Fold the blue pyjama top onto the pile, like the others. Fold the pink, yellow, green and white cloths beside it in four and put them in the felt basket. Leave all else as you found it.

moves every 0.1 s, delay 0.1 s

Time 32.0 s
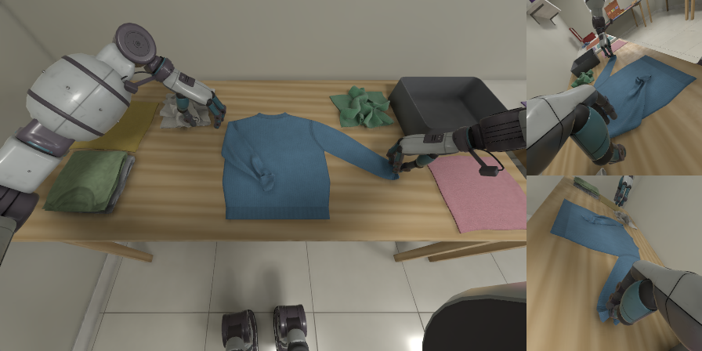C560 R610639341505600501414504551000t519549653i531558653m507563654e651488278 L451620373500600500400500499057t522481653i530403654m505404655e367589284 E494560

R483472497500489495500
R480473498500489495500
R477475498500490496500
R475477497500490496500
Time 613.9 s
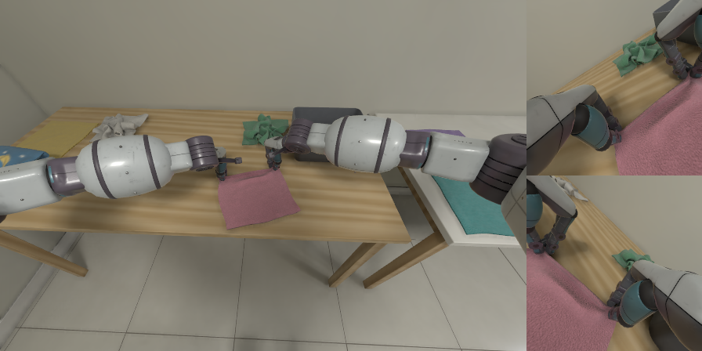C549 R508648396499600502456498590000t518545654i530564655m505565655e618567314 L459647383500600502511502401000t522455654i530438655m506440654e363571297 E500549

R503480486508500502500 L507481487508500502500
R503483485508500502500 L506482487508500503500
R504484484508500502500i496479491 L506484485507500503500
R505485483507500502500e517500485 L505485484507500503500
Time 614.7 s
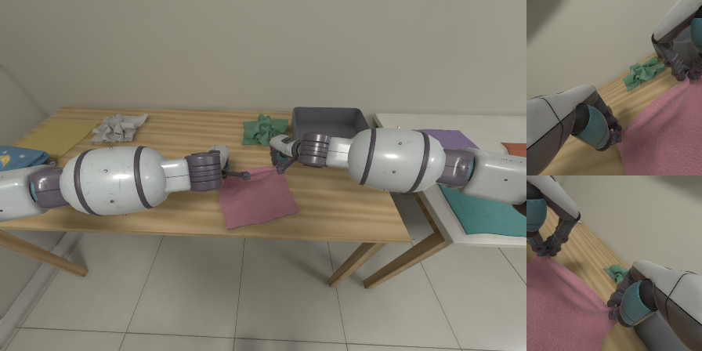C549 R511633384493597525456475586000t517545653i529563655m505565655e632568302 L464633372493597525510525404000t522455654i530438655m506440654e361570294 E500549

R505488485507500502500 L505487484508500503500
R505489485508500502500 L504489485508500503500
R505494486508500502500 L504494486507500502500e502502501
R505498487508500502500 L504497487507500502500
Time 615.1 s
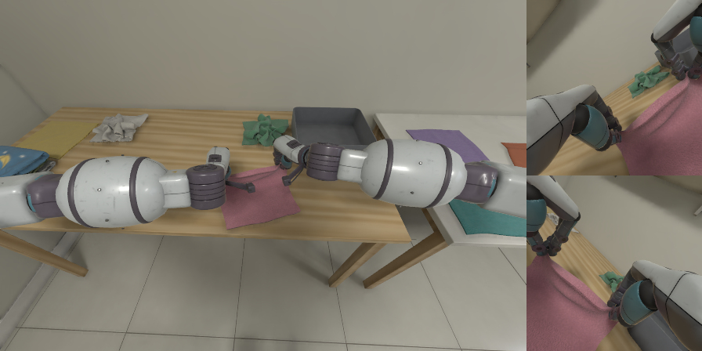C549 R513627378490593535458464583000t517545654i529564655m507565655e638570295 L465627366489593536509537408000t522455654i530438655m506440654e361572294 E500549

R504500487507500502500 L504499488507500503500
R503501487507500502500 L504502488507500503500
R503501491506500502500 L504501490506500502500
R502502493505500501500 L502501493505500501500
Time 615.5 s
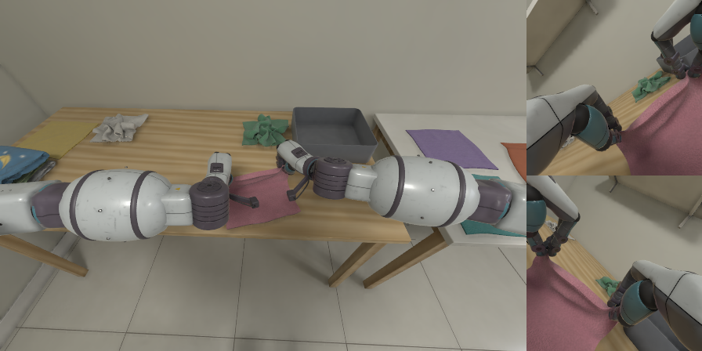C549 R515626373487588545459453578000t517545654i529564655m507565655e642575289 L467626361487588546508547412000t522455654i530437655m506440654e362574294 E500549

R501501497
hold
L500500500
hold
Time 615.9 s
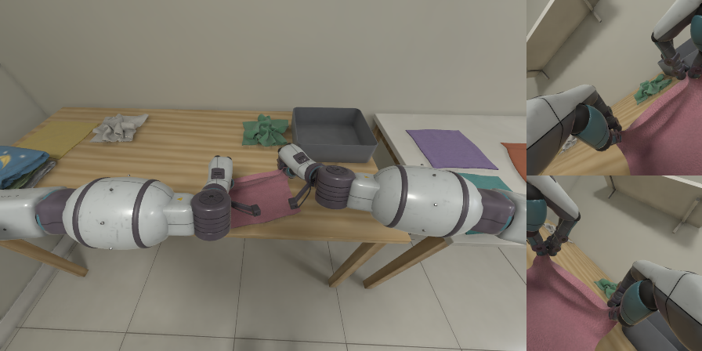C549 R516626371486586549459450576000t517545654i529564655m507565655e643577286 L467626359486586550507551414000t522455654i530437655m506440654e363576294 E500549

hold
hold
R501502497502500501500 L500502497501500501500
R503504494503500501500e504503493 L501504494503500501500
R505508490505500501500e506506489 L503507490505500502500
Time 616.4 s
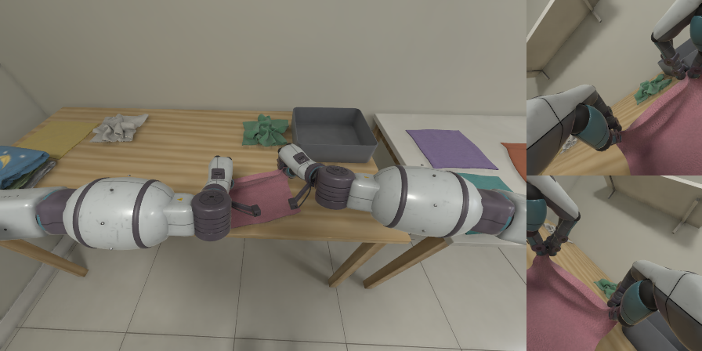C549 R516626371485585550460449576000t517545654i529564655m507565655e643578285 L467626359485585550507551414000t522455654i530437655m506440654e363577294 E500549

R505509487506500502500 L503510487506500502500
R505512485506500502500 L503512485507500502500e506512500
R506512486507500502500 L504511485507500502500
R505513485506500502500 L505512485506500502500
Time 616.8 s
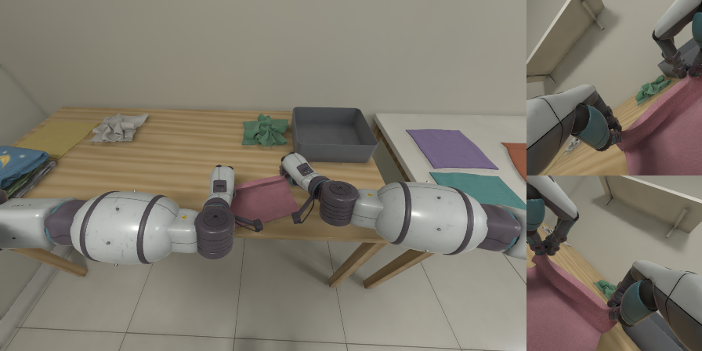C549 R518629366483581556461442572000t517545653i529564655m507565655e645581280 L468629354484581557506558419000t522455654i530438655m506440654e365581294 E500549

R505514485506500502500 L504514485505499502500
R505514485506500501500 L504515485505500502500
R505516484505500501500 L504515485505500502500e509514500
R504515484504500501500 L504514485504500501500
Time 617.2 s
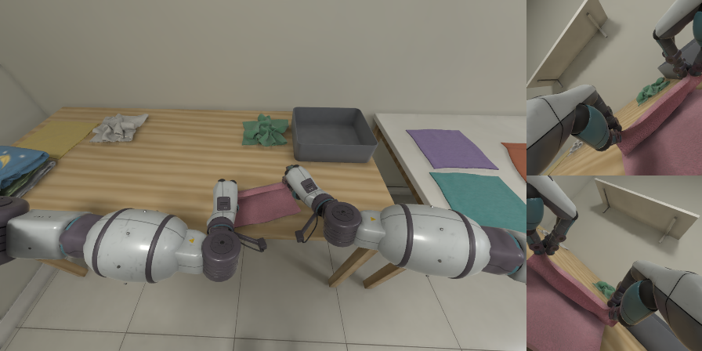C549 R520634360482575563463435566000t517545653i529564655m507565655e647587272 L470635347482575563504565424000t522455654i530438655m506440654e368588293 E500549

R504515485503500501500 L504515485503500501500e506520492
R504514486503500501500 L504514486503500501500e504525485
R504514487 L504514486e504526482
R504512489 L503511489e502521484
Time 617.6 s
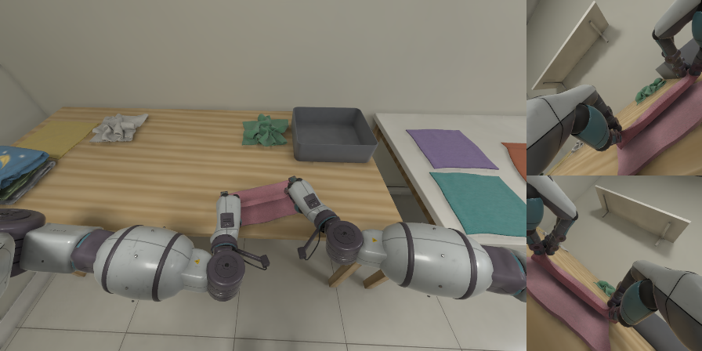C549 R521640354480571567464431563000t517545653i529564655m507565655e649591265 L472640341481571567503569428000t522455654i530438655m506440654e370595290 E500549

R503509492 L502509492501500500500e501516487
R502504496 Le501508493
hold
R500501500
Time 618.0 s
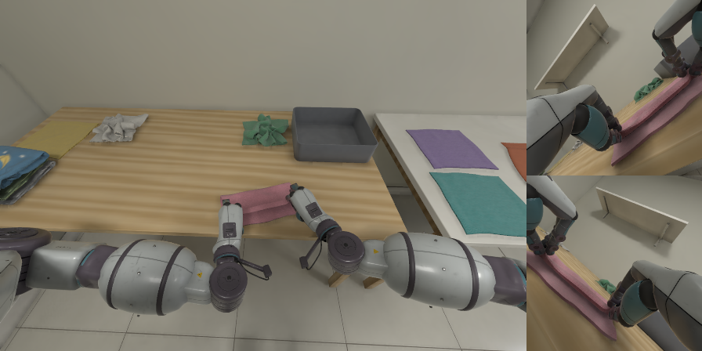C549 R523644350480571568464431562000t517545653i529564655m507565655e649592263 L473644338480571568503570428000t522455654i530438655m506440654e371602285 E500549

hold
L500500500
hold
R501500499 L501501498e500504496
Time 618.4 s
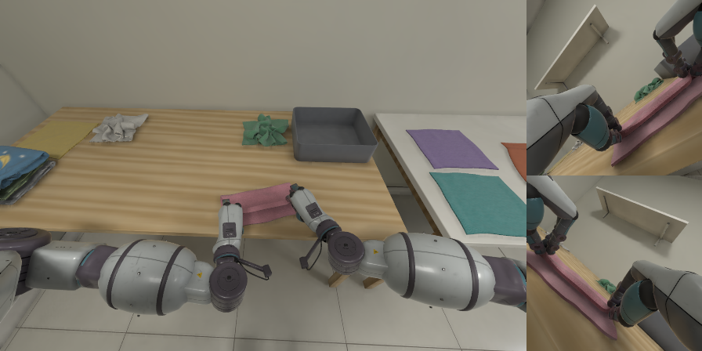C549 R523644350480571568464431562000t517545653i529564655m507565655e649592263 L473644338480571568503570429000t522455654i530438655m506440654e371602285 E500549

R501501497 L501501497e500508492
R501501497 L500501497
hold
hold
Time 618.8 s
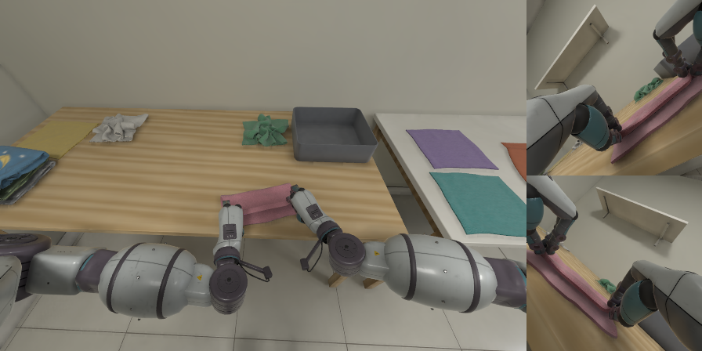C549 R523644349480571568464431562000t517545653i529564655m507565655e650592262 L473644337480571568503570428000t522455654i530438655m506440654e371604283 E500549

hold
Rt507531488 Le500503496
R500499500t506521493i500488495m499496497 L500499500t502479492i499509496m500499498e500506493
Rt505502498i501507500m499508499 L500499499t501498497i500493499m500488500e499507491
R500498500t504489500i501517501m499512500 L500499499t500511500i500484500m500478501e499506492
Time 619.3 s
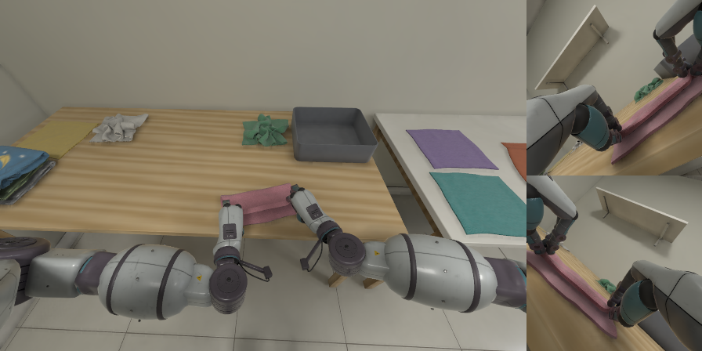C549 R523644349480571568464431562000t518546653i530565656m506567655e650592262 L473644337480571568503570428000t521455654i530437655m506439653e370605281 E500549

R500498500t504486500i500518499m500514499 L500498500t500513500i500480500m500480501e500503495
Rt502485501i500516499m500513500 Lt500515501i500480499m500487501e500502497
R500499500t500494500i500506499m500507500 L500498500t500506500i500492499
R500499500 Li500499500e500505493
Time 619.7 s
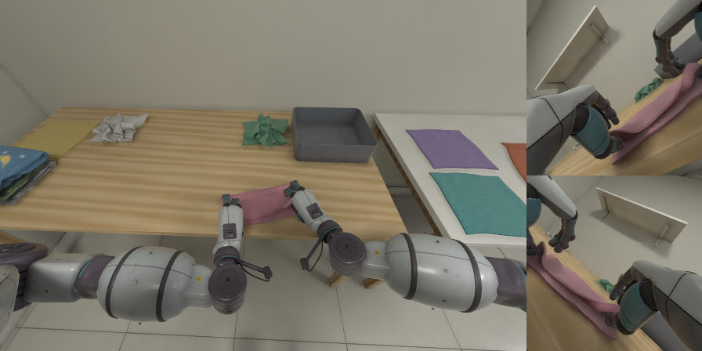C549 R523643350480571568464431562030t522532653i530584655m506582654e650592262 L473644337480571568503570428031t521468653i530416654m506417654e370607279 E500549

R500498500i500499500 L500498501t500499500e500508490
Rt500501500 Le500507491
R500499500 L500499500
hold
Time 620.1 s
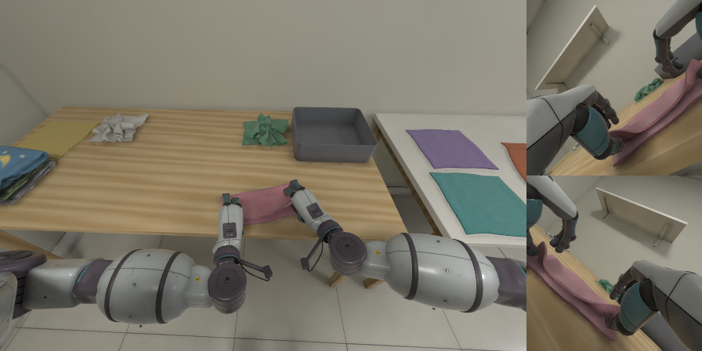C549 R523643349480571568464431562031t521532653i530584655m506584654e650592262 L473643337480571568503570428031t521468653i530417655m506417654e370609276 E500549

hold
hold
R501498499499499499500 L500498499498501501500
R501496498498499498500 L499496498496502501500
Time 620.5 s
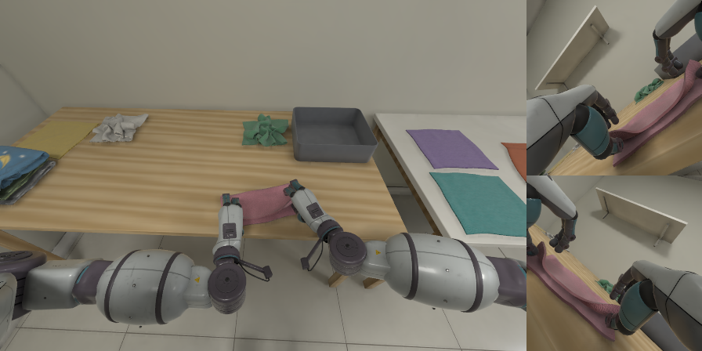C549 R523643349480571567464431562031t522533653i530584655m506584654e650591262 L473643337480571568503570428030t521468653i530417655m506417654e370609275 E500549

R503494497496498497500 L499493498494503500500
R503492497494498497500 L498492498492503500500
R504491497493497496500 L497490498491504501500
R503491498494497496500e506480506 L496491499490504501500
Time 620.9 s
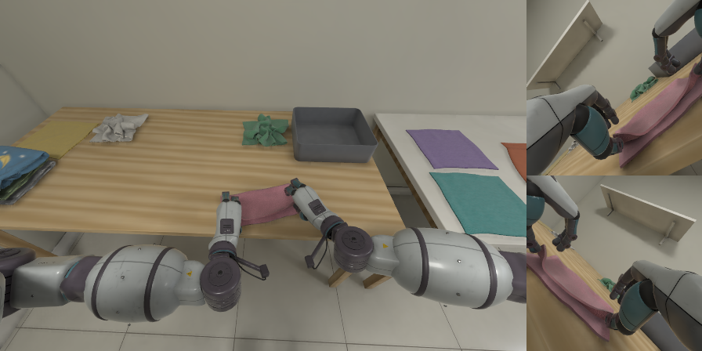C549 R524640348482576562459437566030t522533653i530584655m506584654e652587263 L473640336482577562499562422030t521467653i530417655m506417654e367606276 E500549

R502491498494498496500 L495491500491504500500
R501492499493498496500 L495492500491504500500
R501493500494497497500 L494492500491505501500
R500493501495496497500 L494492501492506501500
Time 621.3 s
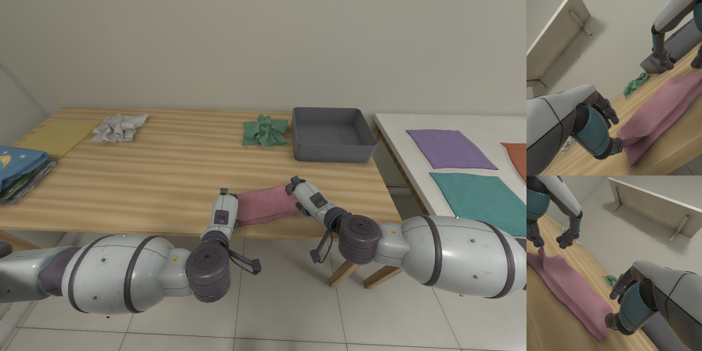C549 R525637347484583554453445569030t522533653i530584655m506584654e654580266 L471637335485584552493551414030t521467653i530417655m506417654e362600276 E500549

R500494502496496497500 L492493502493507500500
R499493502496496497500 L491492503493507500500
R500494502496496497500 L489492503493507501500
R500494502496496497500 L488492504493507501500e481472494
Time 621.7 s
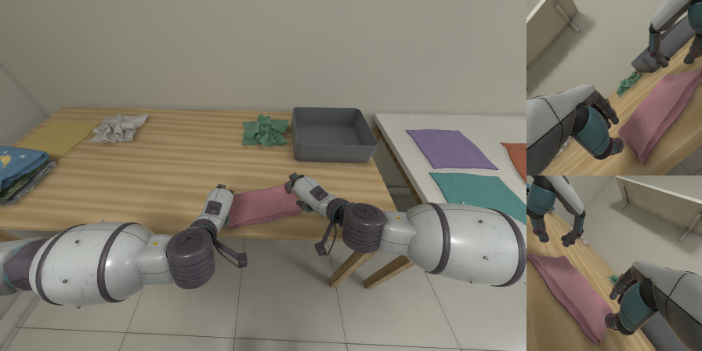C549 R525635348485586548447452569030t522533653i530584655m506584654e655575268 L468634336488589544484542411030t521467653i530417655m506417654e355591274 E500549

R500494503495496497500 L488493505492507500500e481471493
R500494503495496497500 L487494505492507500500e482472490
R499494504496497497500 L486494506493506500500e483473489
R499494504496497497500 L485494506493506500500
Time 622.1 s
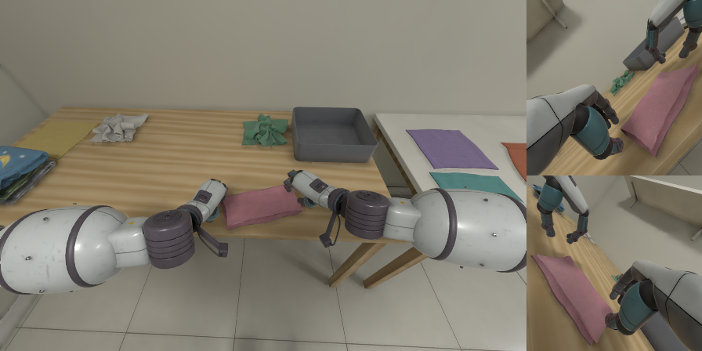C549 R525633348487590542440459569030t522533653i530584655m506584654e655569271 L462632337491593535474532409030t521467653i530417655m506417654e347579271 E500549

R499495503496496497500 L484494507492507500500
R500494503496496497500 L484494507492507500500
R499494503496496497500 L484494507493507501500
R499495503496496497500 L484495507493507500500
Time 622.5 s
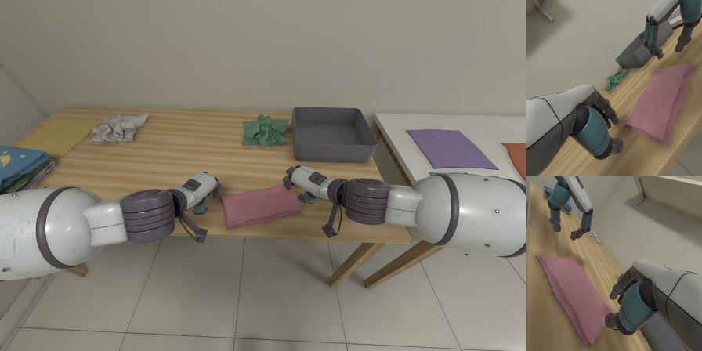C549 R525630350489592537435465568030t522533653i530584655m506584654e655564274 L456630339493596525465522409030t521467653i530417655m506417654e341569266 E500549

R499495503496495497500 L482495507495507499500
R499495503497494498500 L481495508497507499500
R499495503497494499500 L481495508498507499500
R499495503497494499500 L480496509498506499500
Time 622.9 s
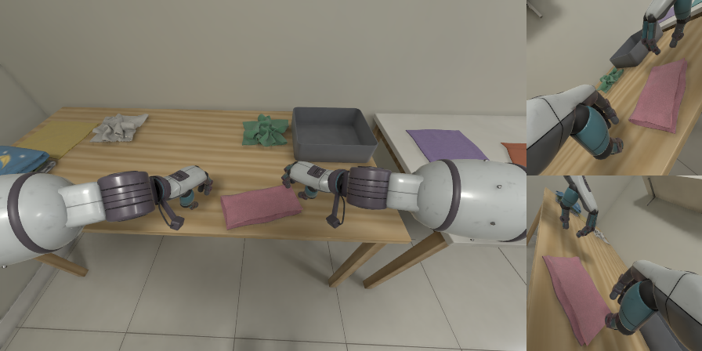C549 R525629350490594531429471564030t522533653i530584655m506584654e654559277 L449628342496598520455516412030t521467653i530417655m506417654e336561259 E500549

R498495503497493499500 L479496510498506499500
R497495503498493499500 L477497512498507499500
R496495503498494498500 L476496513498507498500
R495495503498494498500 L475496513499507498500
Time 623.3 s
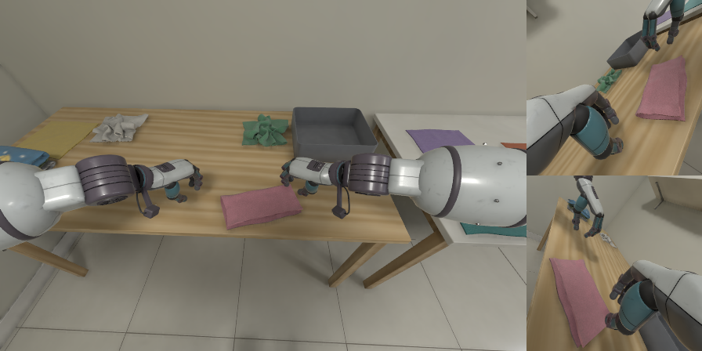C549 R524627351489596527422474557030t522533653i530584655m506584654e654553280 L439626347498598518447514416030t521467653i530417655m506417654e333555252 E500549

R495496503497493499500e495481512 L474496514499507499500
R496496503497493499500 L473497515499506499500e496487491
R495495503497493499500 L473497516498506498500
R495495503497493499500 L472496517498507499500
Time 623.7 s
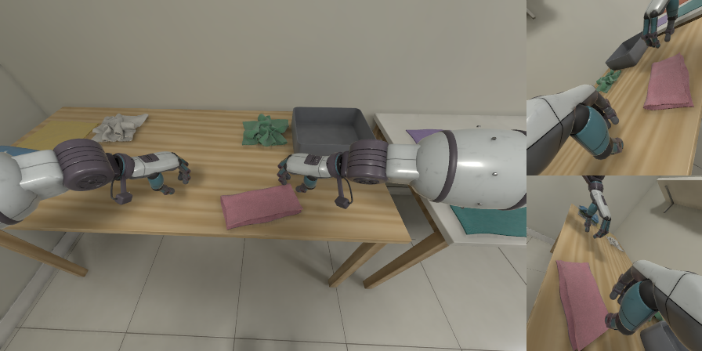C549 R522625352488597523416478550030t522533653i530584655m506584654e652546284 L429624353502599516439514422030t521467653i530417655m506417654e331549247 E500549

R494496503498494499500 L471498516498507499500
R494496503498494499500 L471498516499507499500
R495497503498495499500 L476498514499505499500
R497497503498496499500 L483499510499504499500
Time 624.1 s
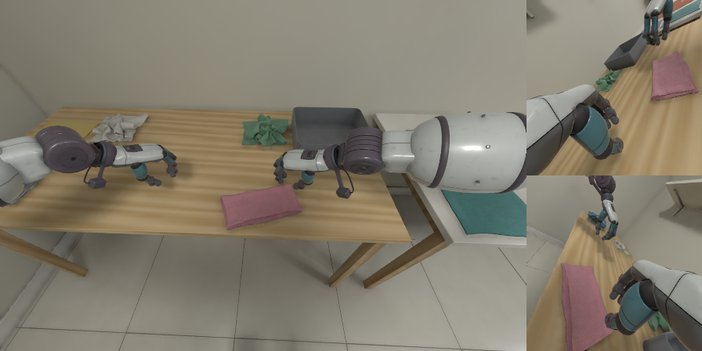C549 R519623353488598518411481542030t522533653i530584655m506584654e649540289 L416623360505599514432513428030t521467653i530417655m506417654e330547245 E500549

L491500505
hold
hold
hold
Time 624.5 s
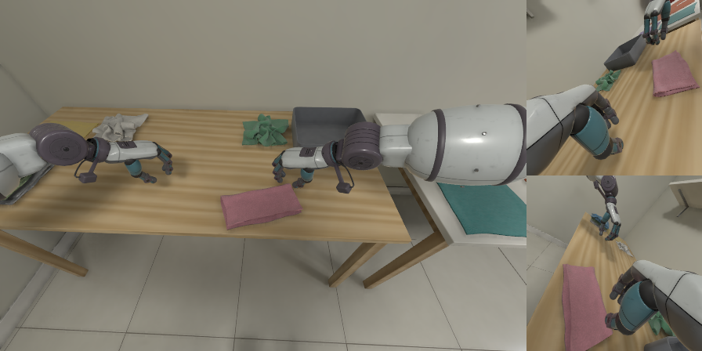C549 R519623354488598517410482540030t522533653i530584655m506584654e647536291 L413623362506599513430513430030t521467653i530417655m506417654e330547245 E500549

hold
hold
R490501499499497499500t500496500i500504500m500504500
R479501497499494499500t500493500i500507500m500507500
R468501496498491498500i500506500m500506500
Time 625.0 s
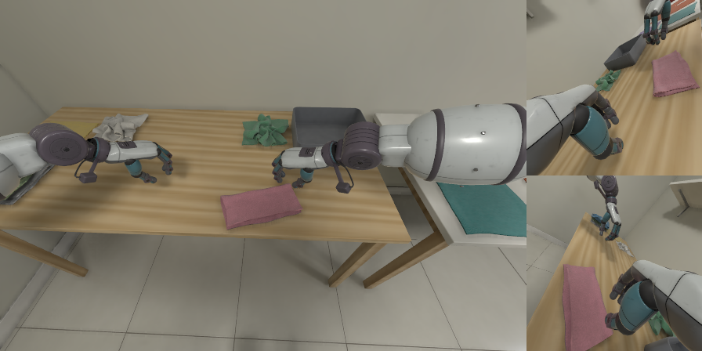C549 R517623353488598516410483539032t522532653i530584655m506584655e646536293 L413623362506599513430513430030t521467653i530417655m506417654e330547245 E500549

R461501495496489497500e468484535
R459502494496488497500e462483537
R460504494496488497500
R462505494496488497500
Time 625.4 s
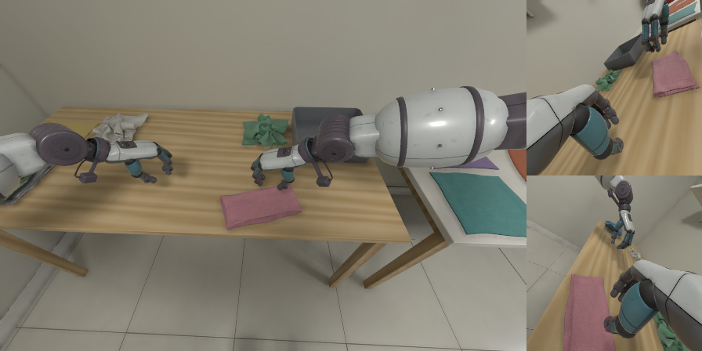C549 R502624351490599510404488525043t521526653i530590655m506590655e633531306 L413623361506599513430513430030t521467653i530417655m506417654e330547245 E500549

R464506494496487497500
R466507494496487498500e467507524
R468507495497488498500
R469509494498488497500
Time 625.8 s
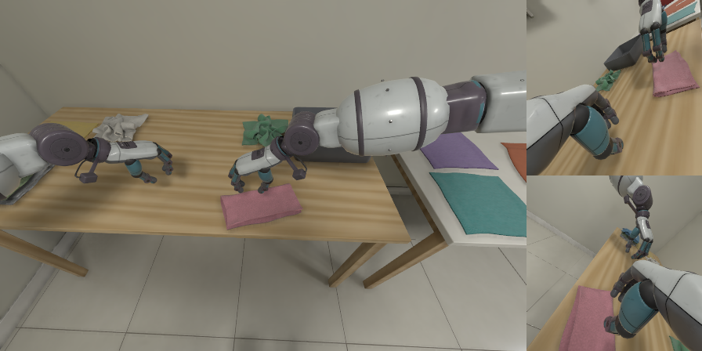C549 R487627348493600502401493507044t521526653i530590655m506590655e618531318 L413623362506599513430513430030t521467653i530417655m506417654e330547245 E500549

R469511493499488496500 L500500500
R470515493500488495500e464510519
R473518494501488495500e465510517
R478522495501489496500e468513514
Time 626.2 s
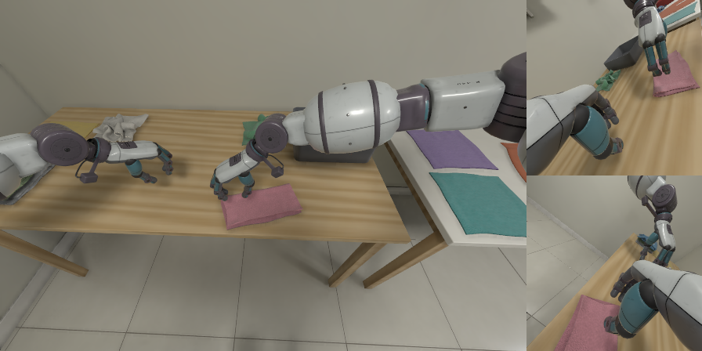C549 R474632345499600500401499489044t521526653i530590655m506590655e603537327 L413623362506599513430513430030t521467653i530417655m506417654e330547245 E500549

R483525496501491496500e473514511
R490523498500495497500e480512507
R495520498500498498500e488509504
R498511500
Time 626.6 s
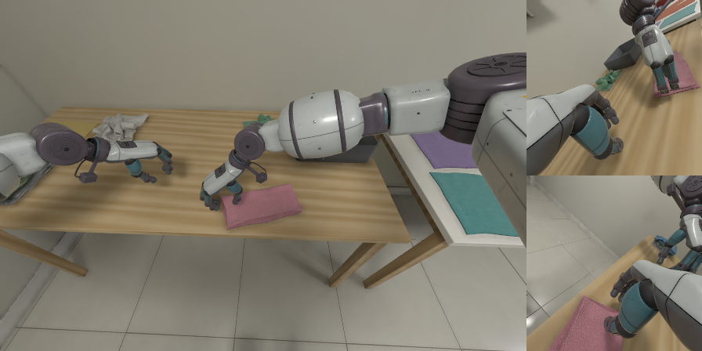C549 R467641343505600500403505476044t521526653i530590655m506590655e591542331 L413623362506599513430513430030t521467653i530417655m506417654e330547245 E500549

R500505499
hold
hold
R500502500
